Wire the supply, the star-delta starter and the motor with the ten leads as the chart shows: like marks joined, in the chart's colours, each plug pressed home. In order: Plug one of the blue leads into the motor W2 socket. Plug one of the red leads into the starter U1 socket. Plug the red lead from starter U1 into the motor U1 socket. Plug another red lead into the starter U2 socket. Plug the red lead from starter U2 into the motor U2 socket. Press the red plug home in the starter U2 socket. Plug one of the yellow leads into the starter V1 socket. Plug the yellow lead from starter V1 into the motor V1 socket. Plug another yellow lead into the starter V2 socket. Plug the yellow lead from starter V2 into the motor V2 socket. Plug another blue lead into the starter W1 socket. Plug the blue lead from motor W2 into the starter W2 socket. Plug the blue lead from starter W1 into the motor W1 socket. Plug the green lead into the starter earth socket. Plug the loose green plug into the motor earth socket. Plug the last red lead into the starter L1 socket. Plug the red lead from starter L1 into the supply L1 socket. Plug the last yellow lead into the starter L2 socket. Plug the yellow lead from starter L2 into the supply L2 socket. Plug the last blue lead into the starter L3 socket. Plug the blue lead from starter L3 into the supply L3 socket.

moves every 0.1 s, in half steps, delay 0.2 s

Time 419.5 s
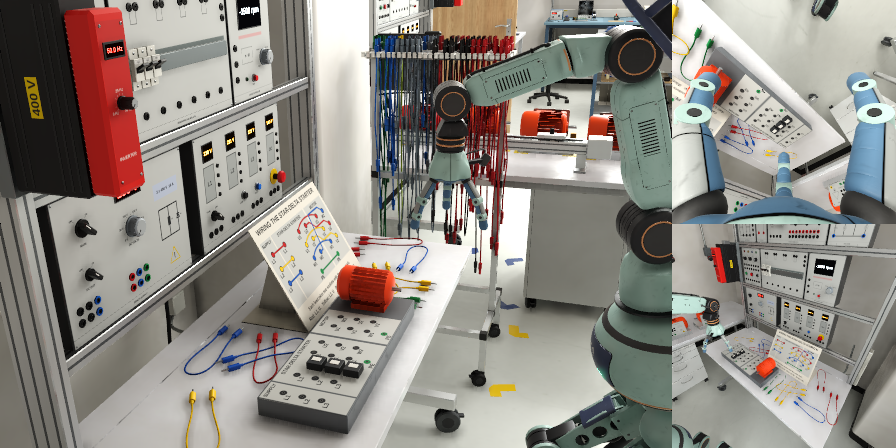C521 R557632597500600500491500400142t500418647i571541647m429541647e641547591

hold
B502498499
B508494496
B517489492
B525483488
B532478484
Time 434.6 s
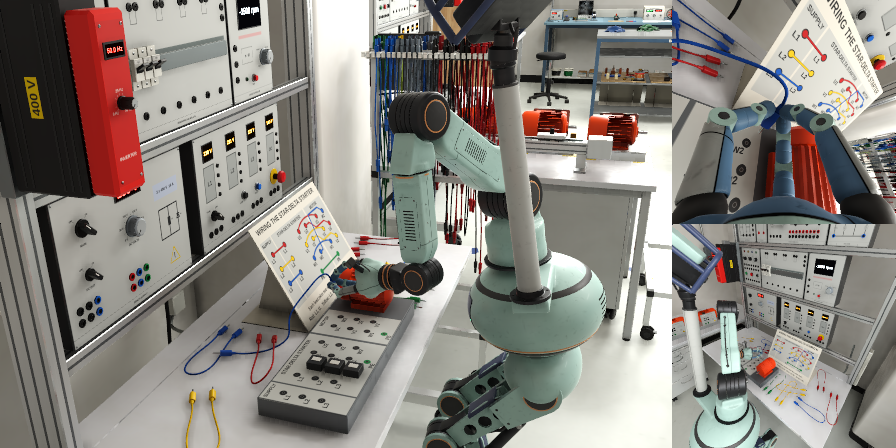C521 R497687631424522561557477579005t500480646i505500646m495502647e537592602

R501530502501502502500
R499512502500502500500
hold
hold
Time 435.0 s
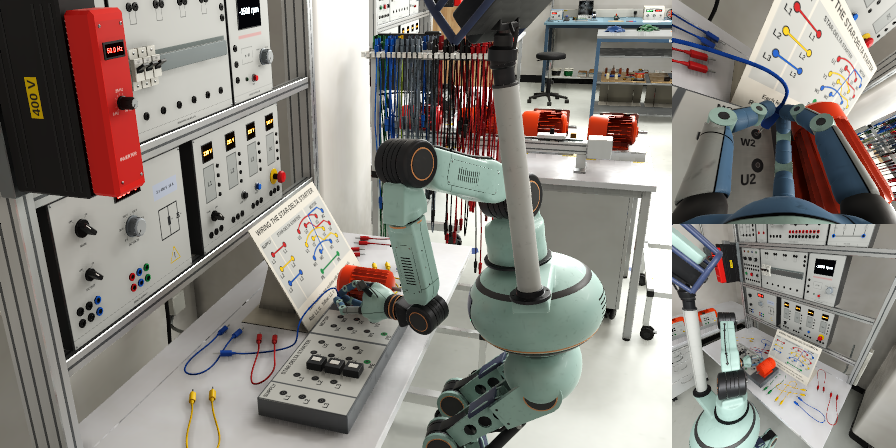C521 R499696632425513565562483576005t500480646i505500646m495502647e534602598

hold
R502504501
R504508501
R501510502
R498508506
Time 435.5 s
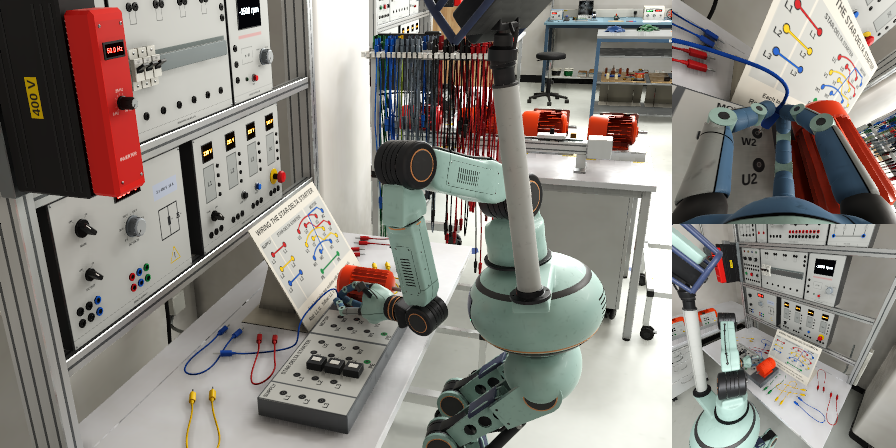C521 R499696632425514565563483576005t500480646i505500646m495502647e534602598

R496506505
hold
R500504500
hold
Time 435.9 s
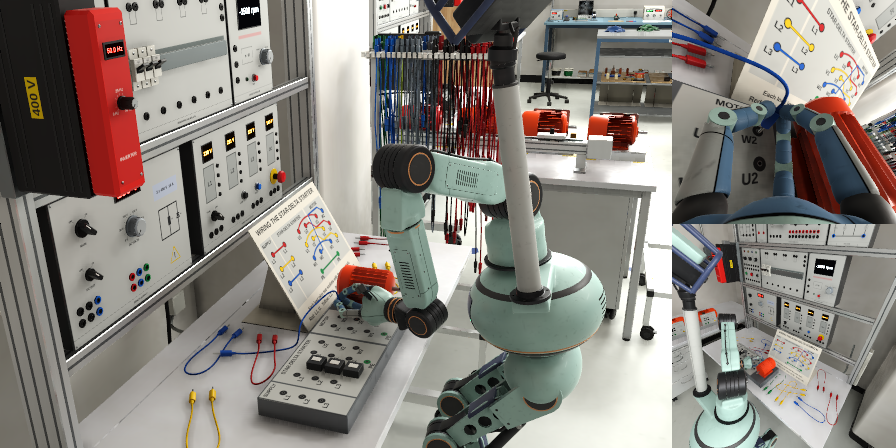C521 R499698633425514565563483576005t500480646i505500646m495502647e533604598

R500502500
hold
hold
R502504501t500520490i473487478m528485477
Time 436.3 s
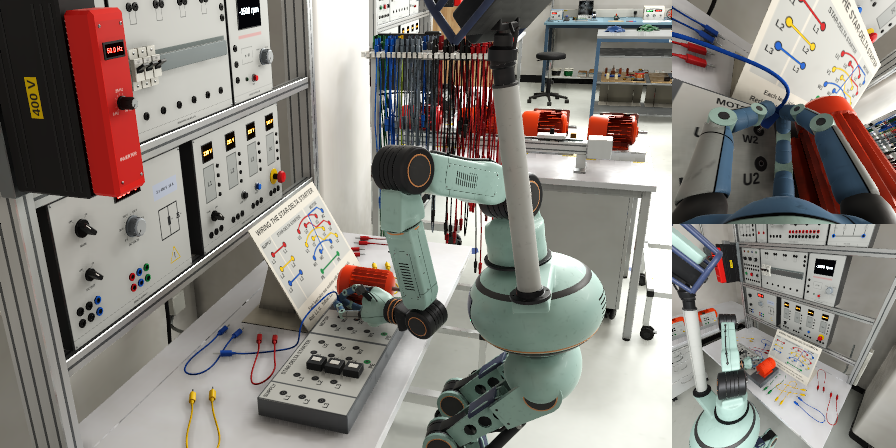C521 R499698633425514565563483576005t500480646i505500646m495502647e533604598

R502508501t500523487i469485473m532483472
R502508499m532482471
R504506495t500523487
R506506495
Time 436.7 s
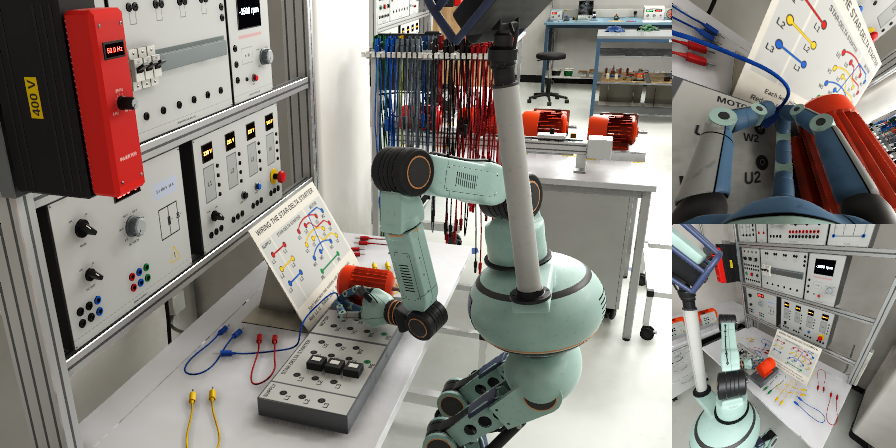C521 R499700633425514565563483576004t500480645i504500646m495502647e532606598

R506504495
R501504496493500494500
R500502500491500489500i469485473
R500502500494500492500m532482471
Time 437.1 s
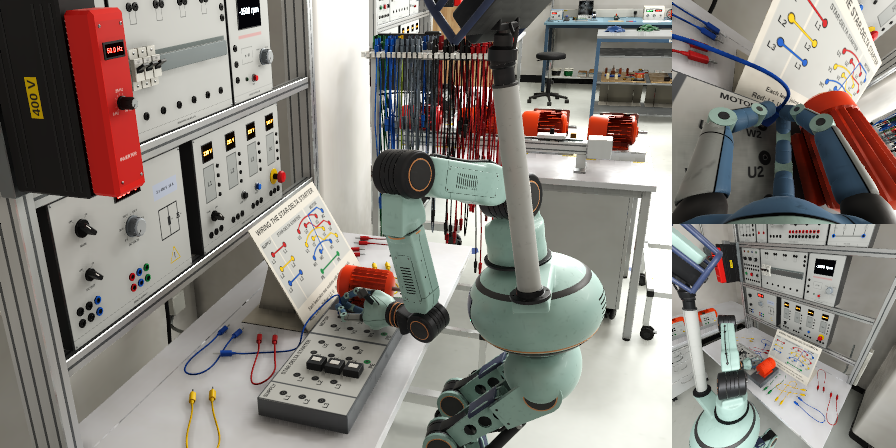C521 R500700632425516565562483576004t500481645i504500646m495502647e533605597

hold
hold
hold
Rt500525485i466483468m535481466
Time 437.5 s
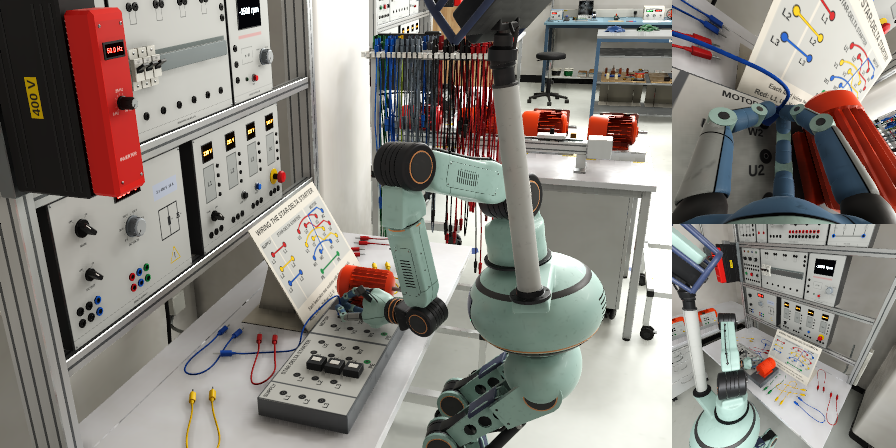C521 R500701632426520564562483577004t500481645i504500646m495502647e533603598

R500504500499500498500t500527484i464482465m537480463
R500508500492500491500t500528483i464482464m537479462
R500510500488498486500i464482463
R499514502491498489500
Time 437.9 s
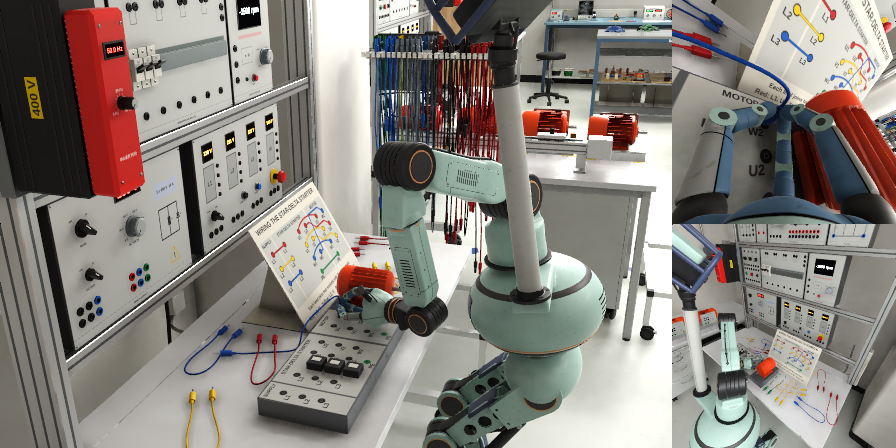C521 R500701632426521564562483577003t500481645i505500646m496503647e533603598

R499518502
R498514499
hold
R500510500
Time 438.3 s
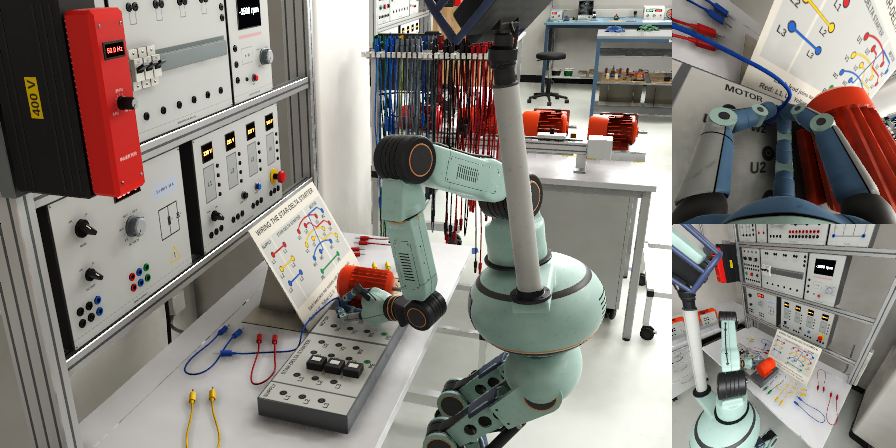C521 R500703632427528562560484578003t500482645i505500647m496503647e534600600

hold
R500508500
R500504500
R500500500
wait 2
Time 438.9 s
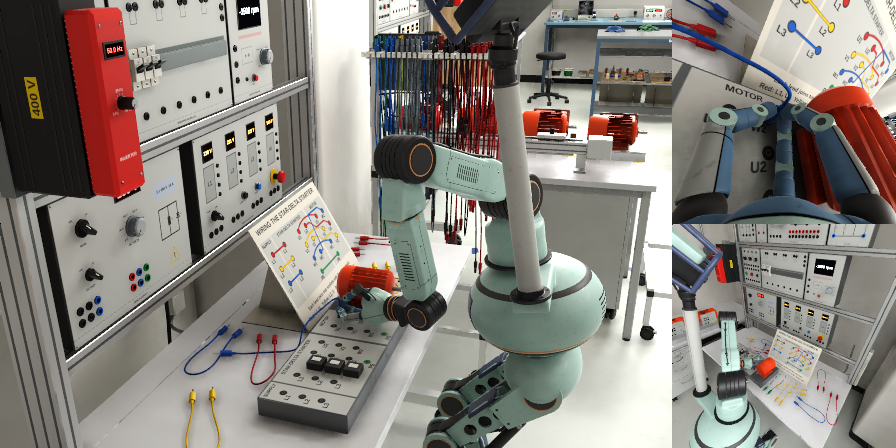C521 R500703632427528562560484578003t500482645i505500647m496503647e534599600

Rt500510494i477489482m523487480
Rt500486499i502504500m496502500
Rt500488497
Rt500488497
R498500499t500490501
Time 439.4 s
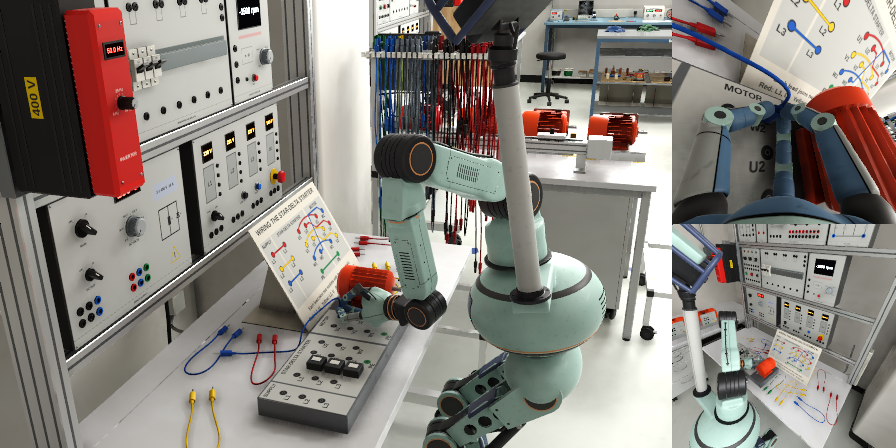C521 R500703632427529562560483578012t500473643i507502646m493504647e534599600

Rt500495503
Rt500499504
Rm500501499
hold
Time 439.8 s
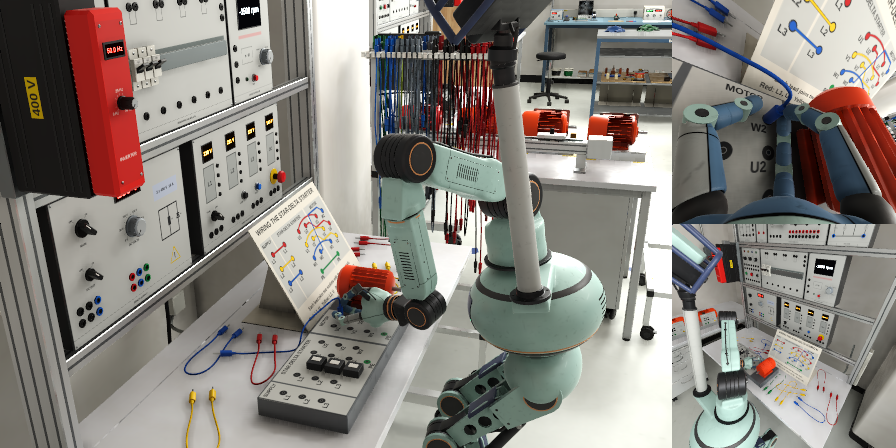C521 R500703632427529562560483578019t500465645i507504647m492505647e534599601

hold
R508492494
R515484490
R522470483
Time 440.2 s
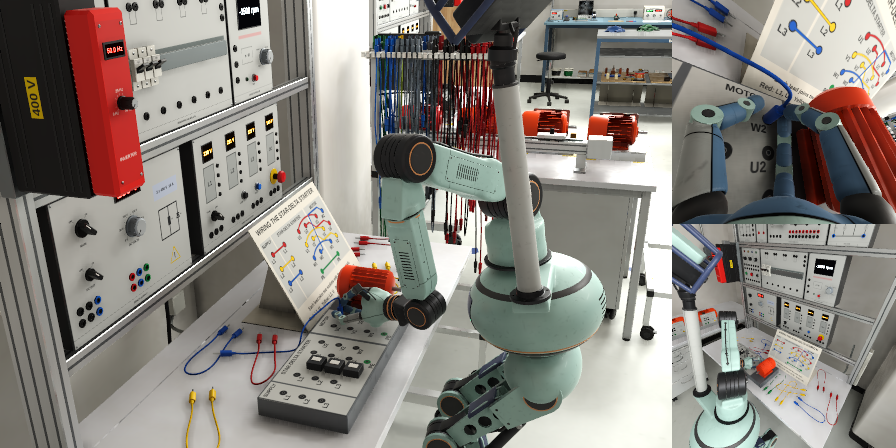C521 R500702632427529562560483578019t500466646i507504647m492505646e534599601

R523460480
R519452479m500499500
R509448478495498494500
R488438463482488478500
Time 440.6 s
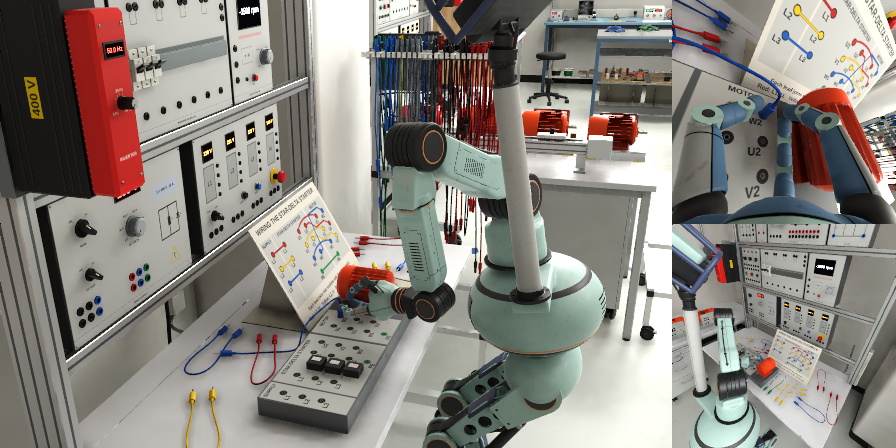C521 R505694628427529562560483578019t500466646i507504647m491505646e541590599

R472430448469476464500
R462430439465460463500
R454440436467448469500
R441452439473440477500
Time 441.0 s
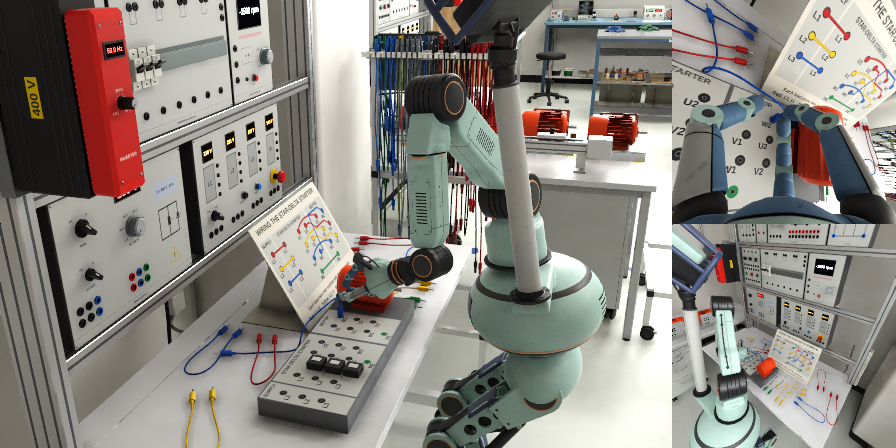C521 R501680616427555541541488590019t500466646i507504647m491505646e555564619

R427462445480436484500
R413474455489434486500
R403486467502432488500
R395500481513432485500
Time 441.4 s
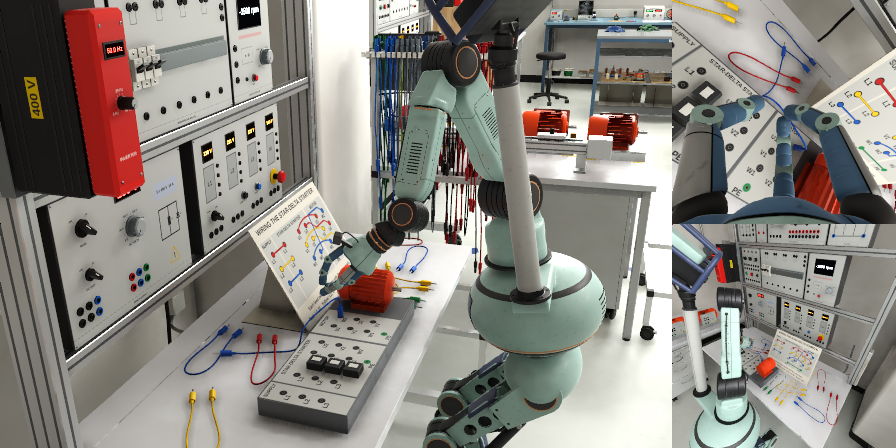C521 R486672603428569498495498600019t500466646i507504647m491505646e562555637

R392510493520434483500
R385518499519434485500
R387528508519432485500
R397540524523430486500
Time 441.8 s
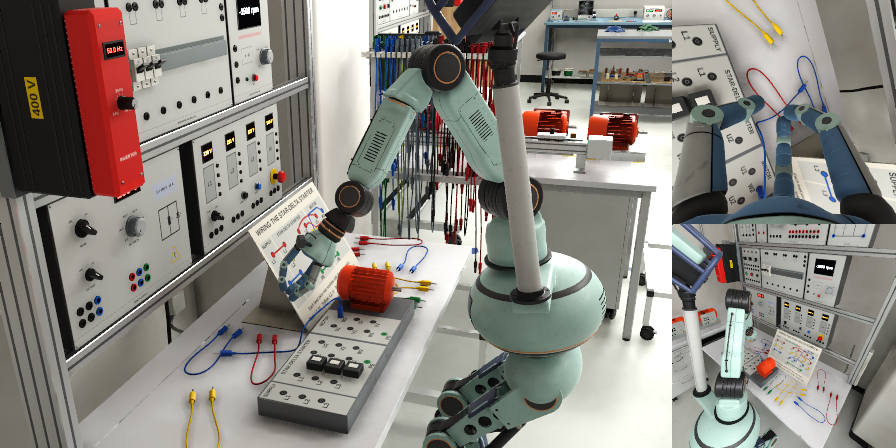C521 R463674599443578475447489584019t500466646i507504647m491505646e551561641

R413548533524430488500
R439556542527434487500
R465560548534438485500
R481558549539440482500
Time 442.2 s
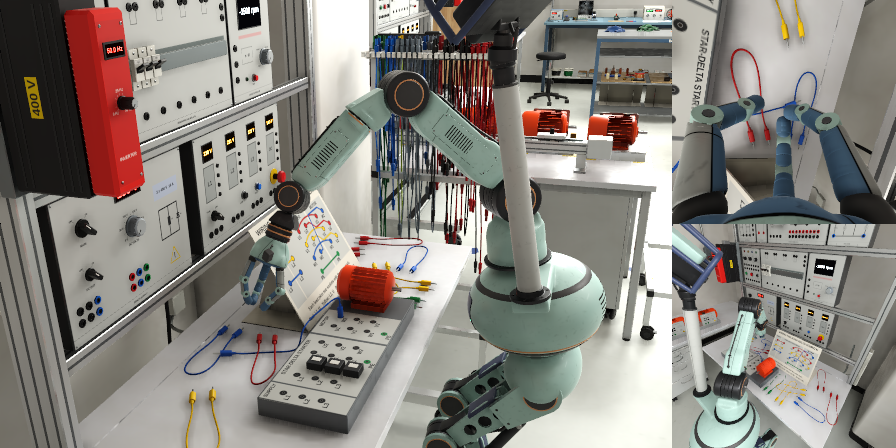C521 R445684605468589467411484544019t500466646i507504647m491505646e532577643

R491558550544442480500
R496560549544444478500
R497562545542450477500
R498556535527470485500
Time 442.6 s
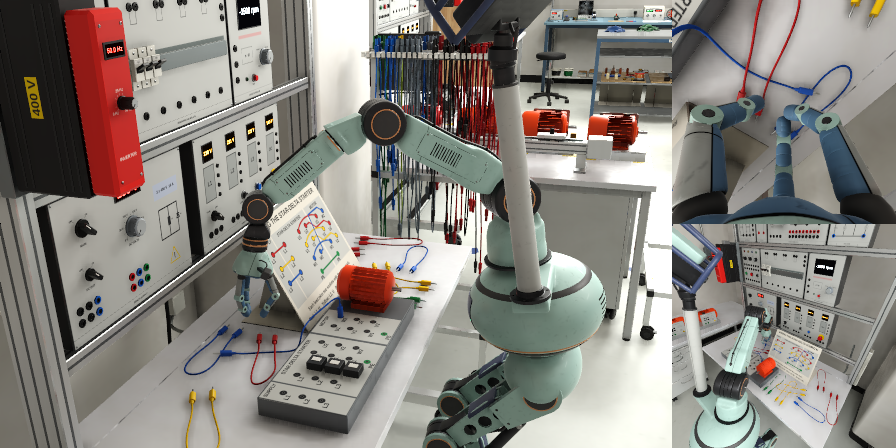C521 R443696615490598485401490502019t500466646i507504647m491505646e524588642

R500546521510488495500
R501526511
R501510504
hold
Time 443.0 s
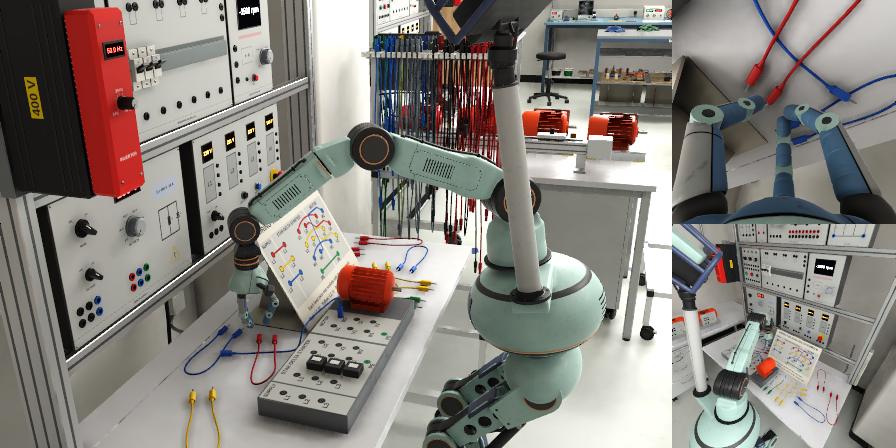C521 R443707622500600500402500481019t500466646i507504647m491505646e517603639

hold
hold
R503522490
R505542483
R504546487
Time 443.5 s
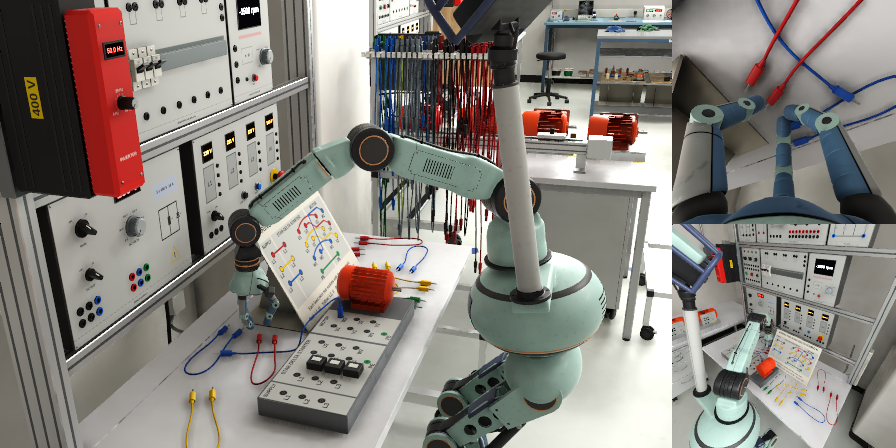C521 R443707622500600500402500481019t500466646i507504647m491505646e516604639

R502536494
R500530500
R500522500
R500512500
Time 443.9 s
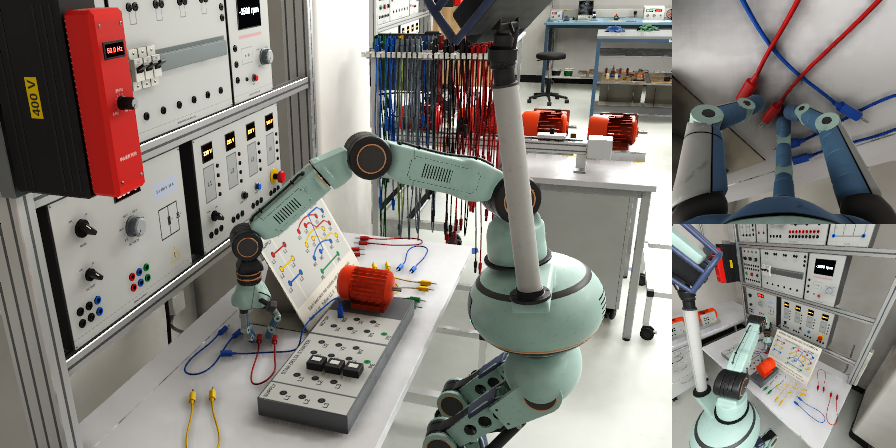C521 R444716620500600500402500481019t500466646i507504647m491505646e515608638

Rt500500501m500502501
Ri501501502m500502502
Rt500501501m500503502
Rt500505500i497498500m504498500
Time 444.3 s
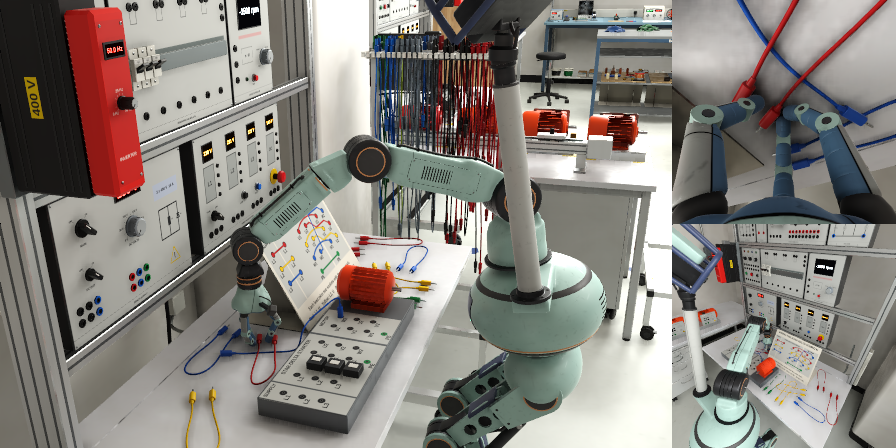C521 R443718620500600500402500481018t500467647i507504646m492504646e515609638

Rm505498500
Rt500506500
R502512501t500505500
R504514499t500505500
Rt500506500
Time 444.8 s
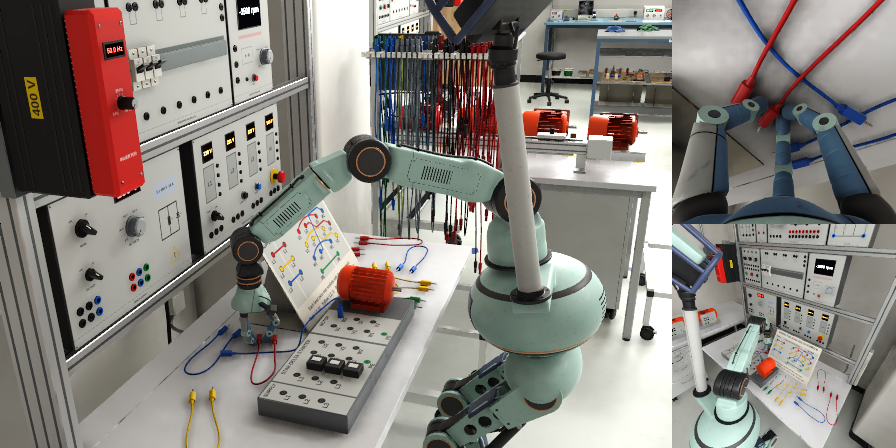C521 R443717620500600500402500481012t500471647i506502647m493502647e515609638

Rt500505500
R504510499t500501500m503500499
R502506499t500504498i492497496m508496496
R502504499t500508496i487493492m513493492
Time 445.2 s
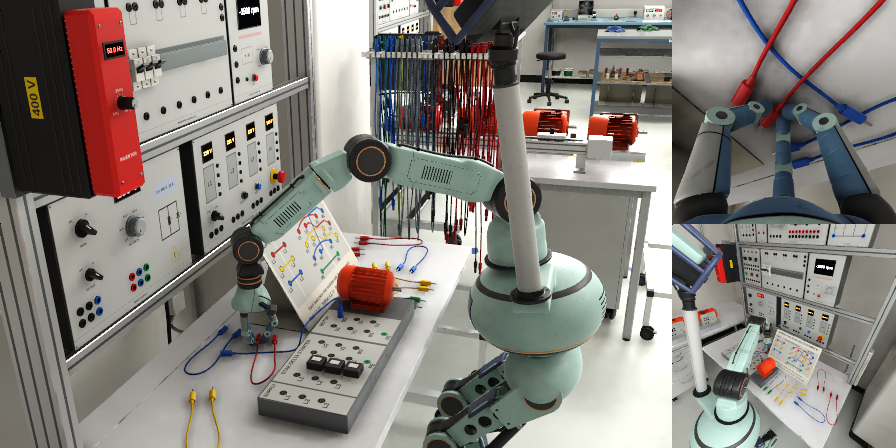C521 R443717620499600500402499481009t500477647i506503647m494503647e515609638

R502500499t500510495i484492490m516492490
R502492499
R500484500t500510496m516492490
R500476500
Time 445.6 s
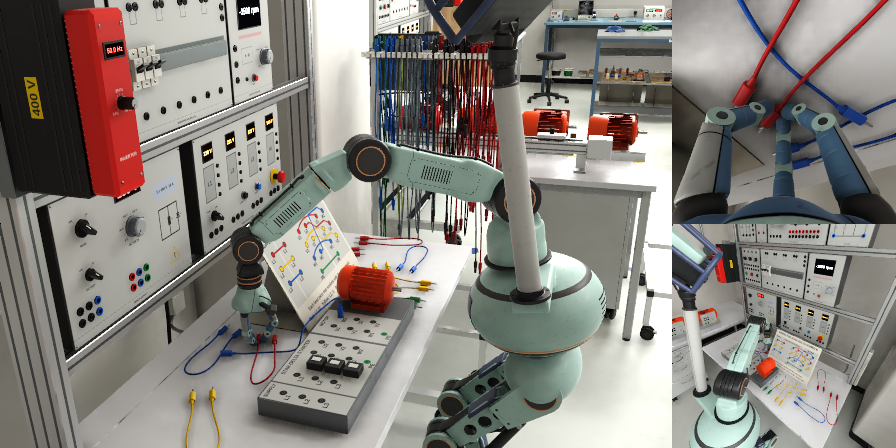C521 R444717620500600500402500481006t500479646i506501647m494502647e515608638

R500470500
R500466500
R500470500
R500482500
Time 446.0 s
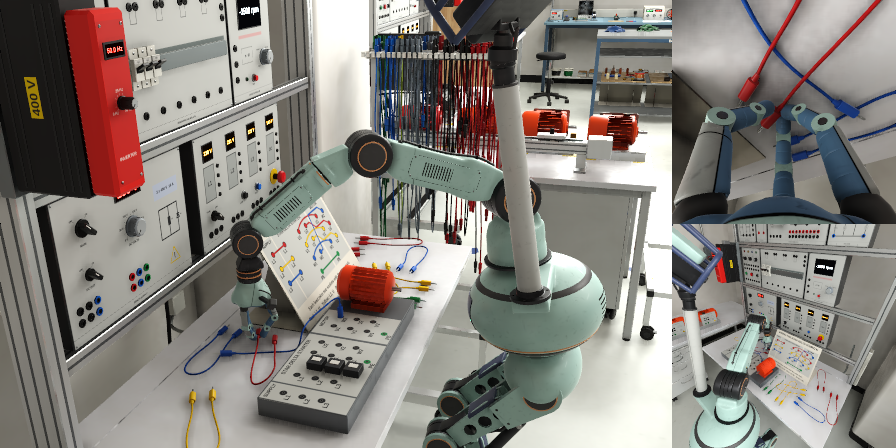C521 R444712620500600500402500481006t500479646i506501647m495502647e516604638

R500494500
hold
hold
R502468501500504500500t500514494i479490485m521488485
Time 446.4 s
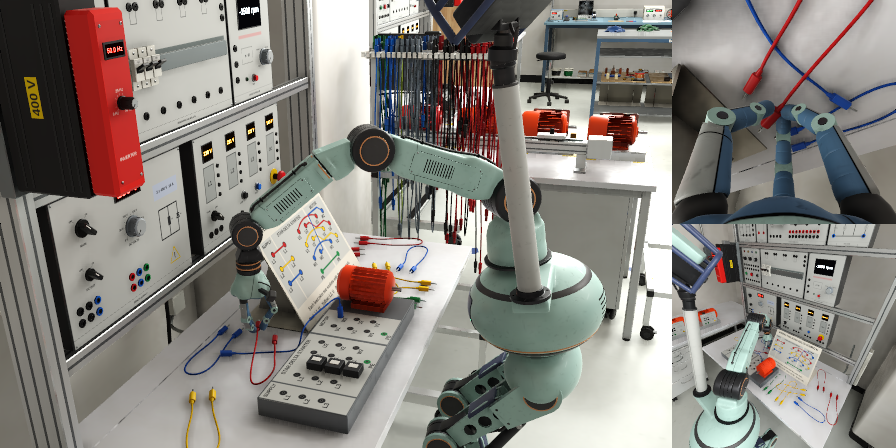C521 R444708620500600500402500481006t500479646i506501647m495502647e517603638

R504434499500510500500t500516492i477488482m524487482
R509402498500514500500i476488482
R511386499500516500500t500516492
R510372501499518502500t500514494i478490485m522488484
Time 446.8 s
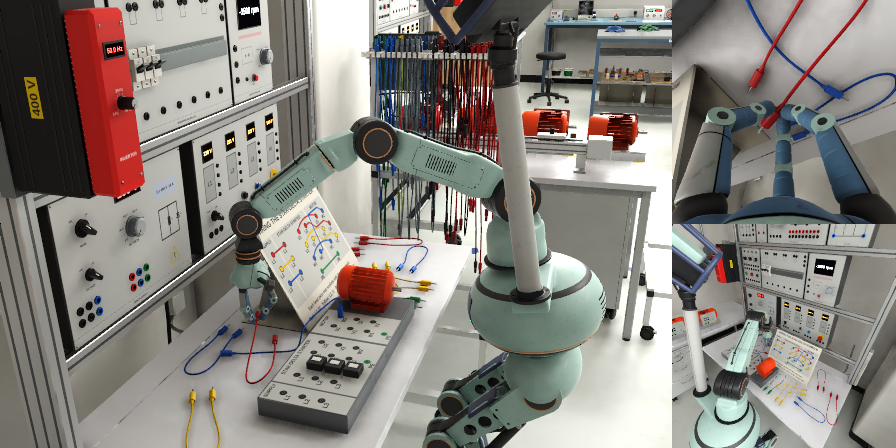C521 R444699620500600500401500486005t500479645i505501646m495502647e519598638

R515370505498518506500t500516492i476489482m524487481
R527366514497520512500
R538370526493520517500
R547366537491522522500m524487482
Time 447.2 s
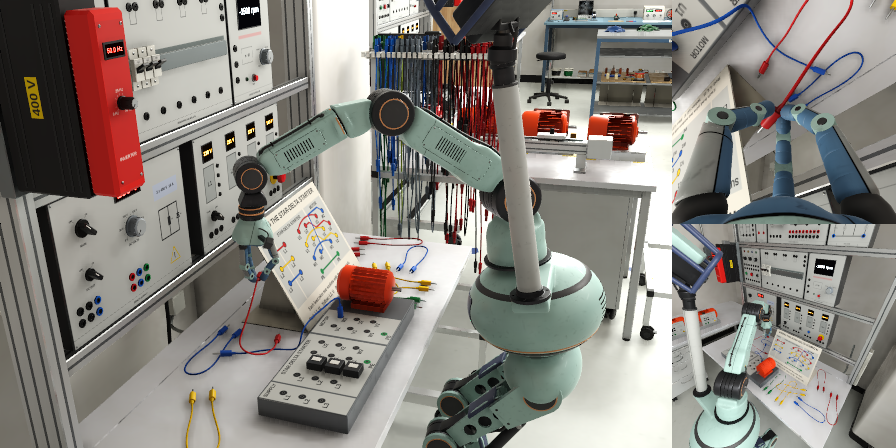C521 R448667621494600498400494502005t500480645i505501646m495502647e532577642

R553368541490522526500
R550370536488522528500t500514494i479490485m521489485
R545368530487524530500t500512495i481492487m519490487
R530368517485524529500t500511496i482492489m518491488
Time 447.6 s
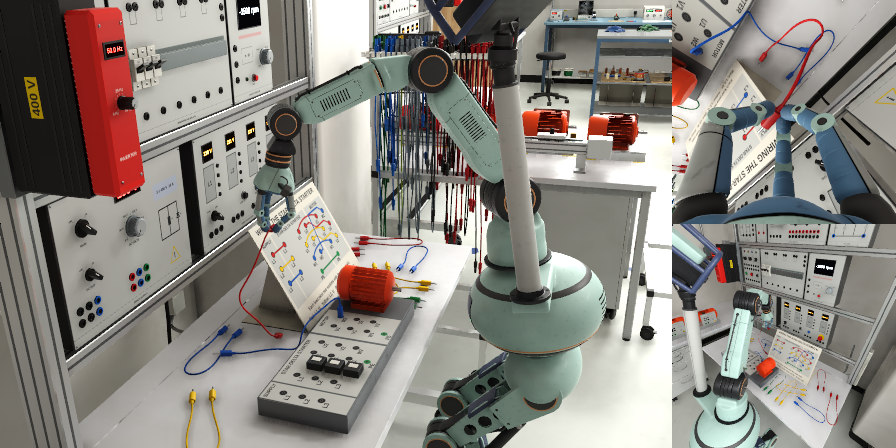C521 R458638629474596493405475519005t500480645i505501647m495502647e557556650

R518370501483522528500i482492488
R504372487482522524500
R492370477480522519500m518490488
R484368464480520513500
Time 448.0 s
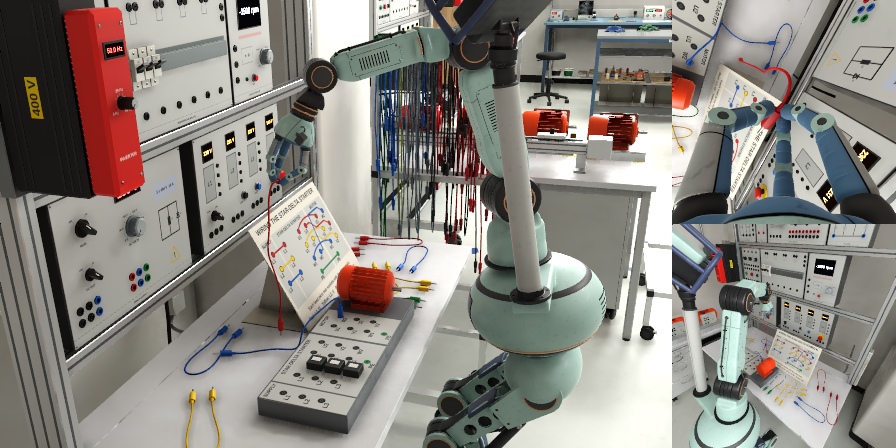C521 R463609630452587488417460540006t500479646i505501647m495502647e577548654

R478374456481520507500t500513495i481491487m519490487
R470392447483520501500t500515493i479490485m522488484
R466416440482520497500t500516492i477489482m524487482
R464470439483518495500t500517491i475488481m525486481
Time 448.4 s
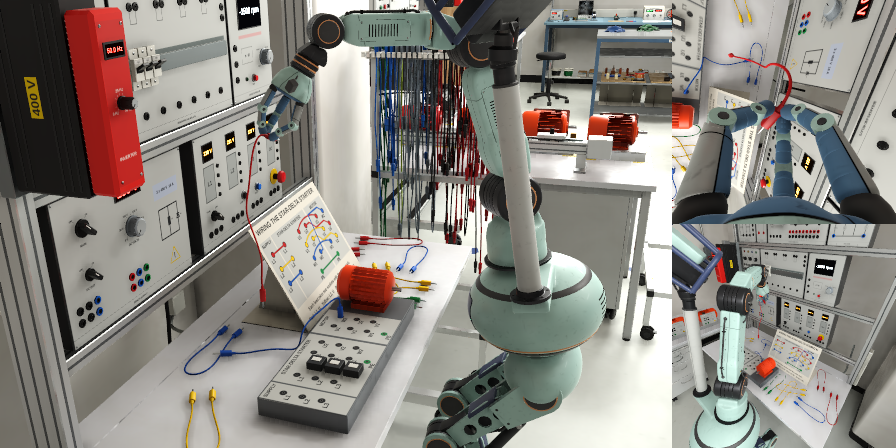C521 R458582621445582484427463558005t500479646i505501647m495502647e574549652

R464520439483518495500t500517492
R464570439483518495500
R464600439484516497500i476488482
R468614445485516495500
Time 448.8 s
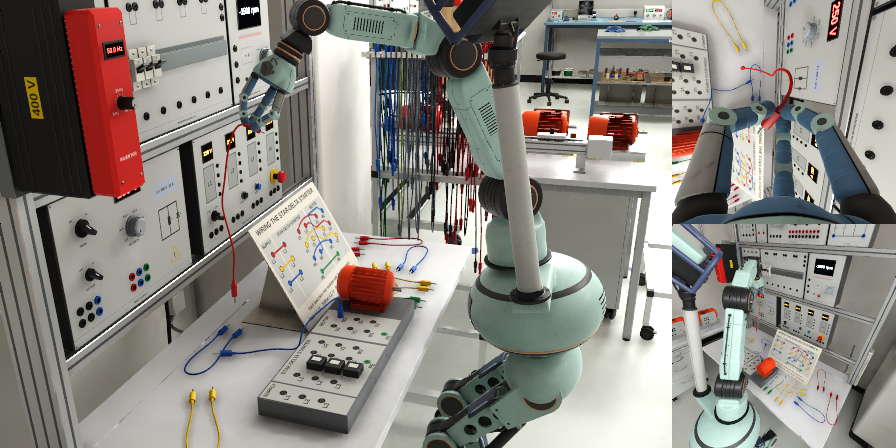C521 R450584607447582481435474572005t500480646i505501647m495502647e564553646

R473614450485516495500
R479614458487516496500
R486610469490514497500
R493590481492510498500
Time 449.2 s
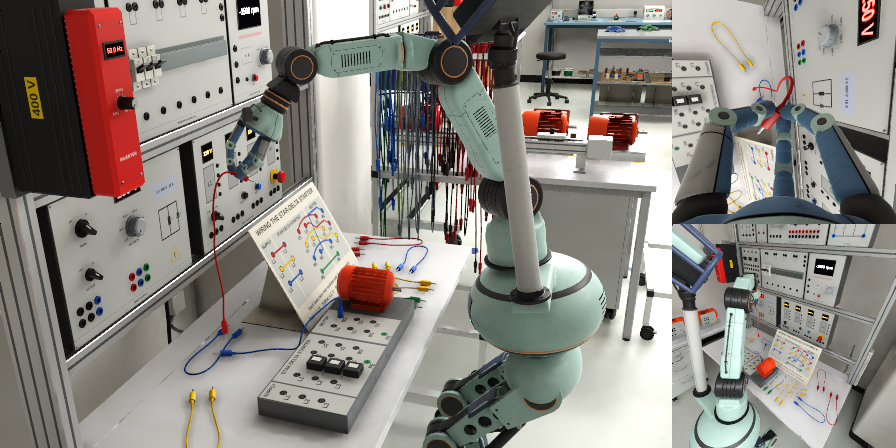C521 R445605597447582479443484581005t500480646i505501647m495502647e559556643

R498566491
R501542496498502499500
R501520498t500511495i482492488m519490487
hold
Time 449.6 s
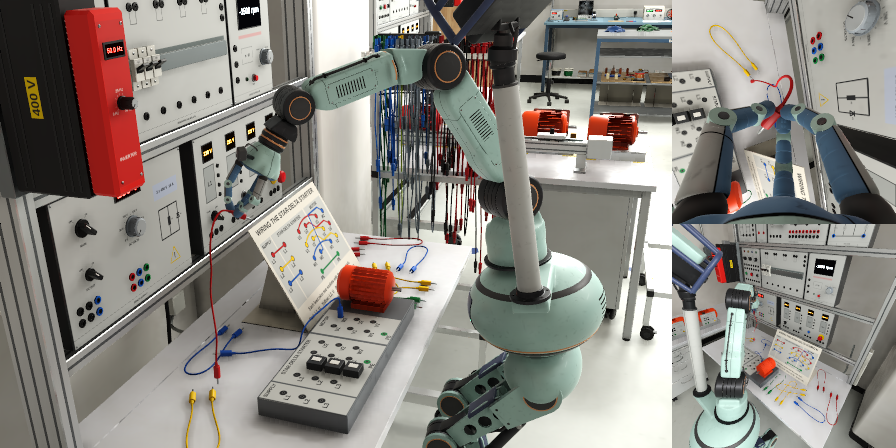C521 R444624593447582479448488585005t500480646i505501647m495502647e555558641

hold
hold
hold
hold
